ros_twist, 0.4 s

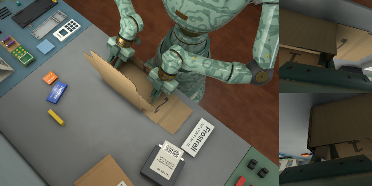R 465 -111 42, 62 -3 -78, -1 100 -4, 25. L 455 113 30, 50 0 -87, 0 100 0, 2. Base. Camera 791 316 935, -32 -26 -91, -65 76 1

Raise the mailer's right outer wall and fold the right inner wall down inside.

right_twist: {linear: {x: 0.000, y: 0.013, z: -0.016}, angular: {x: 0.14, y: 0.01, z: 0.01}}
right_gripper: {position: 0.006}
left_twist: {linear: {x: 0.000, y: 0.000, z: 0.000}, angular: {x: 0.00, y: 0.00, z: 0.00}}
left_gripper: {position: 0.000}
cmd_vel: {linear: {x: 0.000, y: 0.000}, angular: {z: -0.002}}
